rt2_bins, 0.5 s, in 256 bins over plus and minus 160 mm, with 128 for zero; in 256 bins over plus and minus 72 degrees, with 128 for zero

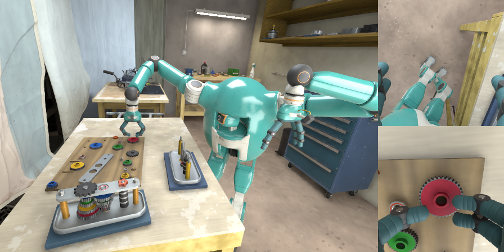R 299 -490 40, 1 0 -100, -61 80 0, 26, tips 0 -23 130, 12 21 131, -12 21 131. L 358 231 218, 0 0 -100, 69 -73 0, 126, tips 0 75 145, 12 -74 147, -12 -74 147. Base. Camera 1079 185 503, -85 -38 -36, -43 90 7

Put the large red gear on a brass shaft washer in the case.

0 127 128 111 128 128 128 202 128 128 128 128 128 128 128 128 128 128 128 128 128 128 128 0 128 128 128 128 128 128 128 128 128 128 128 128
